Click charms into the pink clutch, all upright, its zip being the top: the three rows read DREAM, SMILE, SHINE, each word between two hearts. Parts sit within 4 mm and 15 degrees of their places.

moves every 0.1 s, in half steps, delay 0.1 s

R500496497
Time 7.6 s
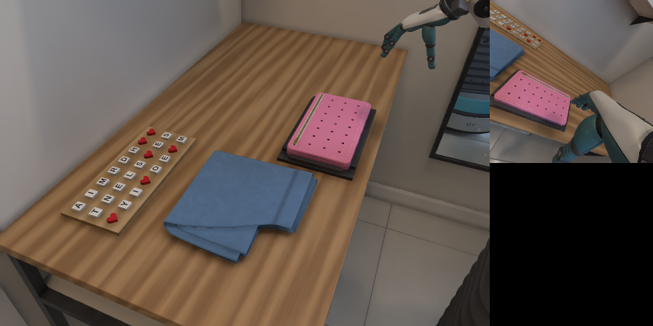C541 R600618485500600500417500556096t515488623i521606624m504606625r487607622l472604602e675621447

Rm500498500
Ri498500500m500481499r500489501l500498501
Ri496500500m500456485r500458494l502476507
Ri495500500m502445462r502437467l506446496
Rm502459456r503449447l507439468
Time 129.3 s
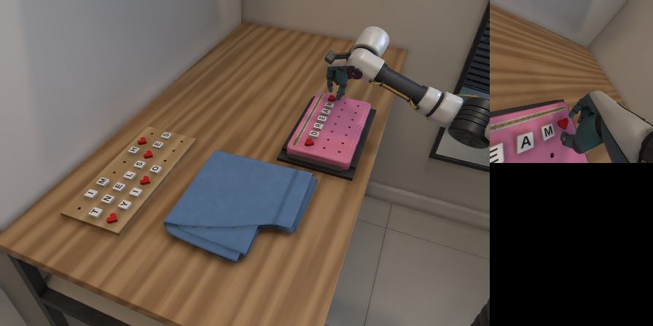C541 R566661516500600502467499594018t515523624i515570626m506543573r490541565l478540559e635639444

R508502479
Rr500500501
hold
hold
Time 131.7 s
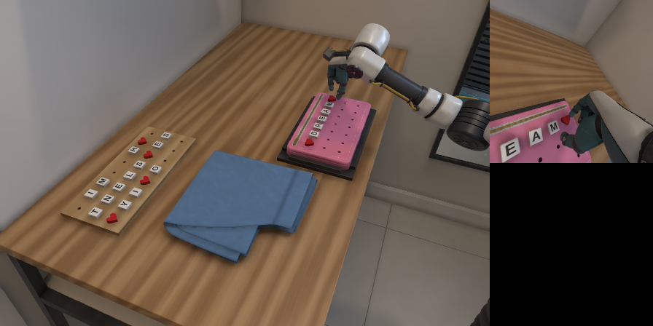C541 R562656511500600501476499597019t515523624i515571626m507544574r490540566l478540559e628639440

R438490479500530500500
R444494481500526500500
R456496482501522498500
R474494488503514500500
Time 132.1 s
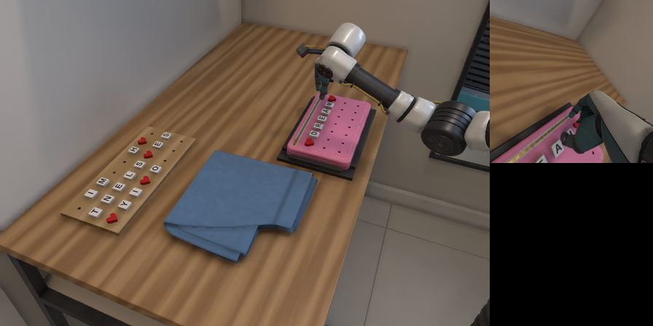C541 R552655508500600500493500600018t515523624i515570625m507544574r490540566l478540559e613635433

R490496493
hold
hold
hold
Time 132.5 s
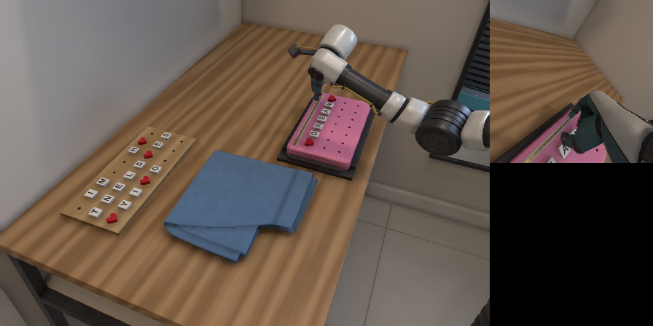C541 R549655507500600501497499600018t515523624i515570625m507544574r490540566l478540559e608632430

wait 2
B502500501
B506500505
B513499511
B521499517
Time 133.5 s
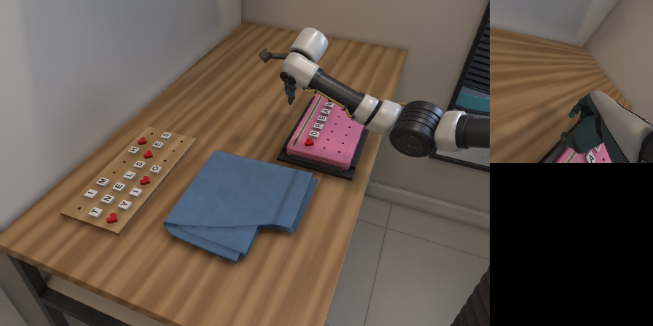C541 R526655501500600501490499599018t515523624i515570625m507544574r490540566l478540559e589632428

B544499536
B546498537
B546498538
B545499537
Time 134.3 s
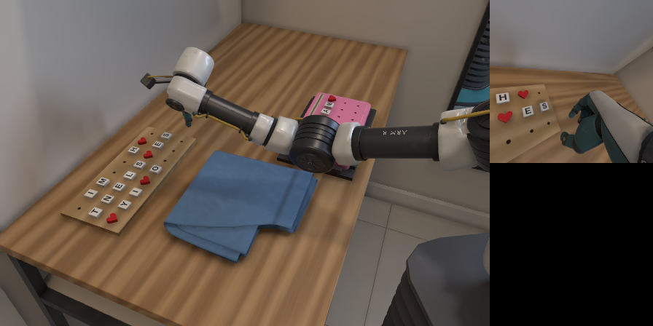C541 R456655471500600501469499595018t515523624i515570625m507544574r490540566l478540559e534632414

B526499521
B519499515
B513499510
hold
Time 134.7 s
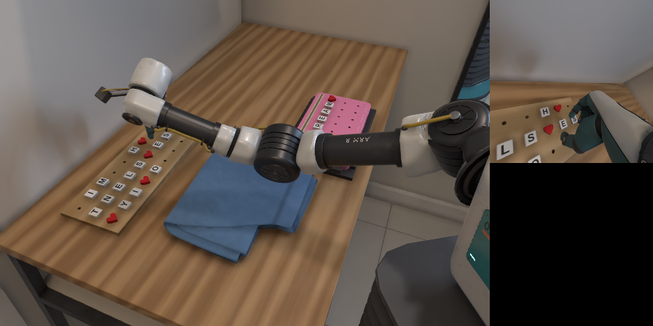C541 R434655459500600501463499593018t515523624i515570625m507544574r490540566l478540559e515632407

hold
hold
hold
hold
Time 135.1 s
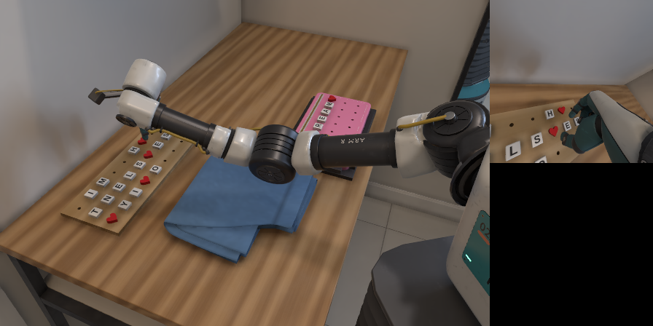C541 R434655458499600501463499593018t515523624i515570625m507544574r490540566l478540559e515632407

hold
hold
hold
hold
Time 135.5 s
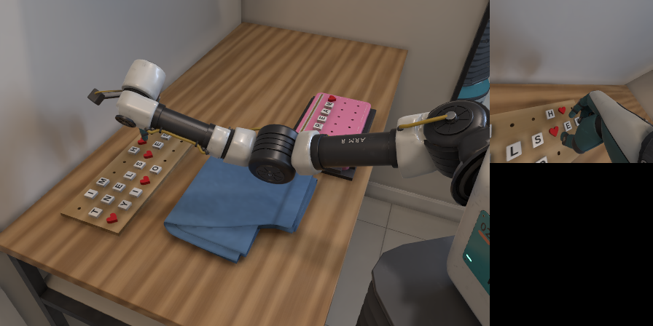C541 R433655458500600501462499593018t515523624i515570625m507544574r490540566l478540559e515632406

R506514499
R506534502
R506548502500502500500
R506548502
R506546499
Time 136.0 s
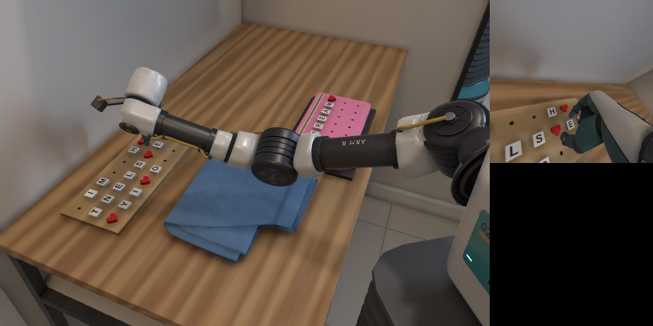C541 R434662459500600501463499593018t515523624i515570625m507544574r490540566l478540559e517635407

R506544499
R504538498
R503528500
R503516500
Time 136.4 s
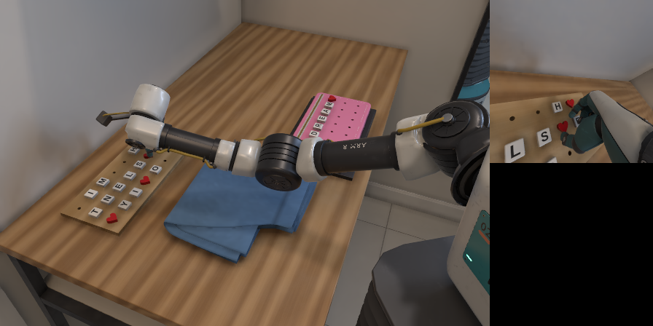C541 R434671459500600501463499593018t515523624i515570625m507544574r490540566l478540559e518638406

R504506498
hold
hold
hold
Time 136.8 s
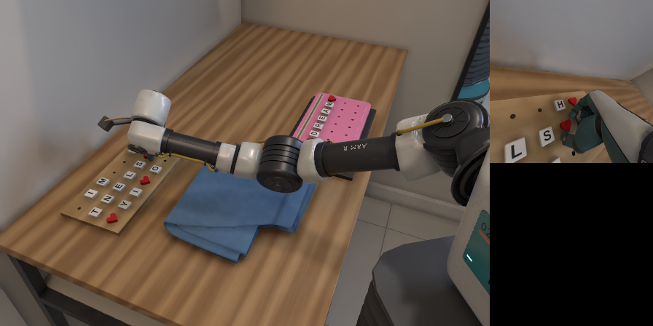C541 R434673459499600501463499593018t515524624i515570625m507544574r490540566l478540559e519639406

Rt500504500i500496500
R501496498
Rt500505500
Rt500505500i500496500
R504496498t500505500i500496500
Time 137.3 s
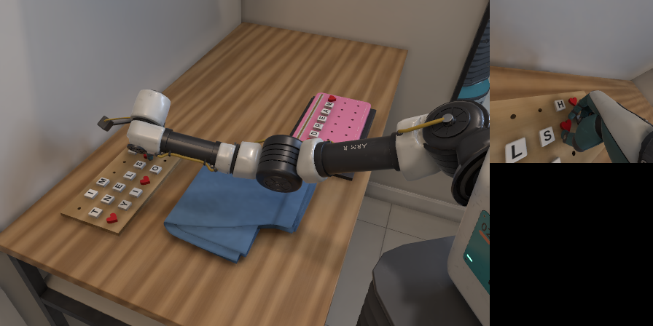C541 R434673459500600501463499593012t515527625i515565625m507544574r490540566l478540559e518638406

Rt500505500i500496500
Rt500502499i500499499
R503494500t500506498i501494498m500500499r500500498l501500499
R503488500t500509497i501492497m500500497r500500497l501500497
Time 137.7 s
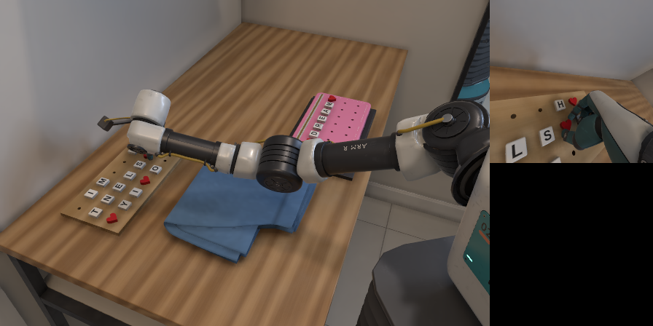C541 R434673459500600501463499593010t515529625i515564625m507544574r490540566l478540559e518638406

R503478500i501493498
R504464498m500500497r500500497
R504452498t501507498m500500497r500500497l500500498
R510444503500494500500i501493498m500500497l500500498
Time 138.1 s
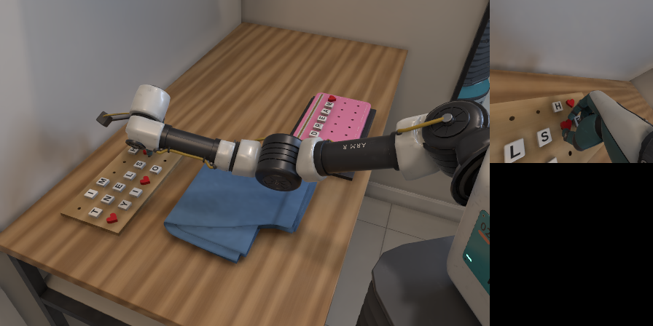C541 R434667459500600501463499593009t515530624i515564625m507544570r490540562l479540556e518637407

R517442510500488500500m500500497r500500497l500501498
R529446518500478500500
R533454522500472500500m500500497r500501497l500501498
R537464524500468500500
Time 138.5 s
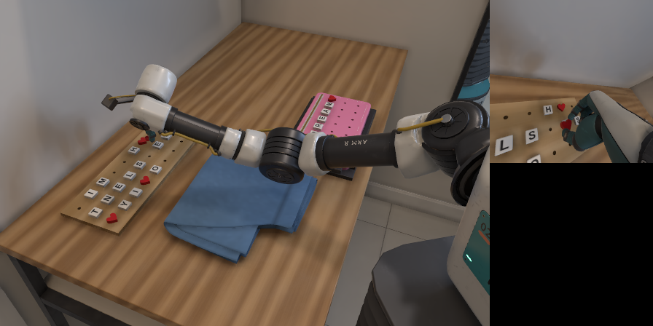C541 R437659462499600501454499589009t515530624i515564625m507544567r490540559l479541554e520637411

R537474524500470500500m500500497r500501498l500501498
R530484520500474500500
R522492514499480502500
R514496505m500501499r499501499l500500499
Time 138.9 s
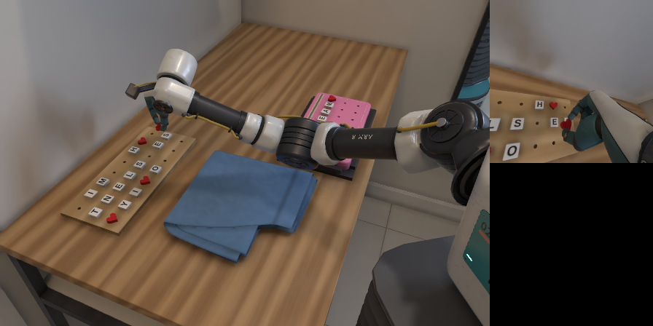C541 R443655466499600501438498578009t515530624i515564625m507544564r490541557l478542552e530638423

hold
R503494500500500500500
hold
hold
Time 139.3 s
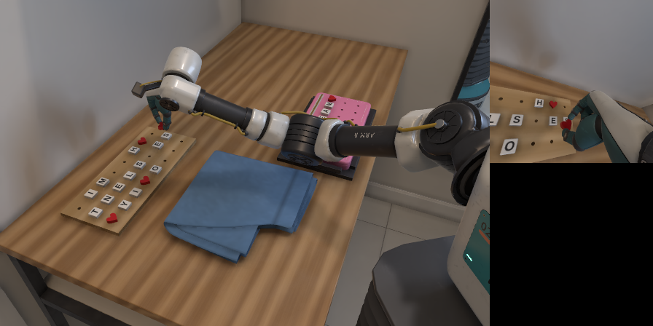C541 R444655467499600501436499576009t515530624i515564625m507545563r490542556l478542551e533638427

B498502498
B493508493
R505494496 B486516486
B480525478
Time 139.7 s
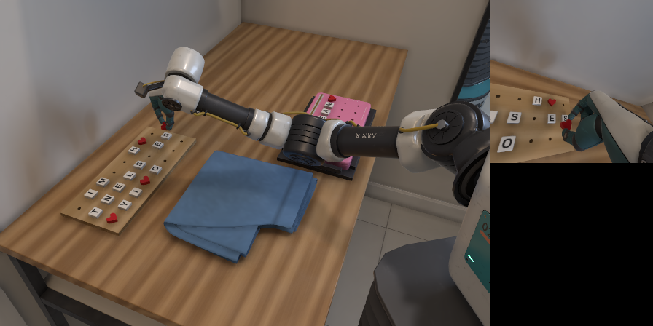C541 R447656468499600501437499577009t515530624i515564625m507545563r490542556l478542551e535638426

B473533471
B468539465
B464544461
B463547458
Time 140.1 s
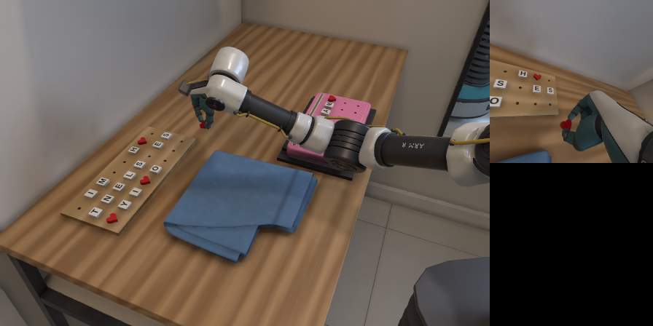C541 R481654469499600501445499584009t515530624i515564625m507545563r490542556l478542551e564638418

B461549457
B461549457
B462547458
B465543461
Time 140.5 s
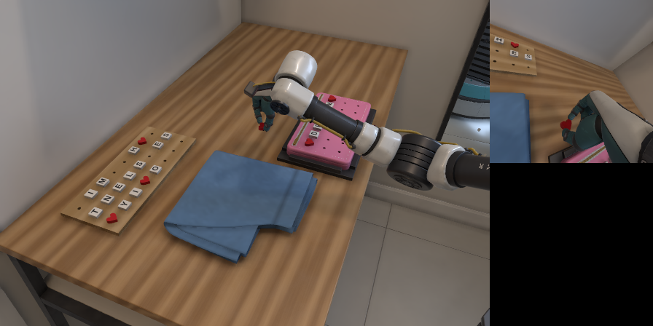C541 R515655466499600501455499589009t515530624i515564625m507545563r490542556l478542551e588638408

B468539465
B473533470
B479526476
B486518484
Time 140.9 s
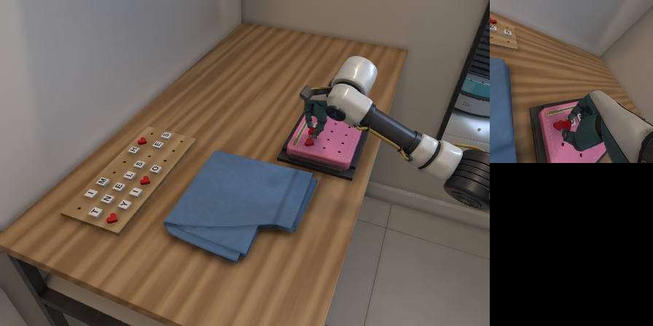C541 R547654460499600501465498594009t515530624i515564625m507545563r490542556l478542551e616638393

B493509492
hold
hold
hold
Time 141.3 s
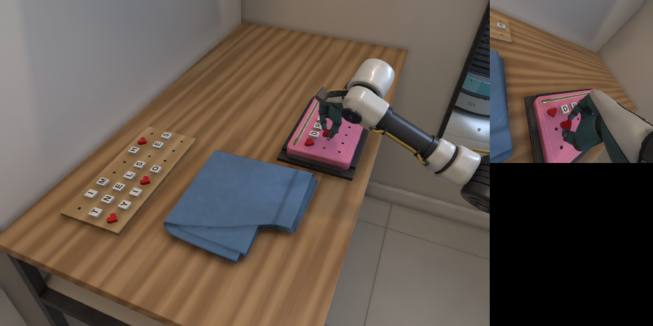C541 R551655460499600501466499594009t515530624i515564625m507545563r490542556l478542551e619638391

hold
hold
hold
hold
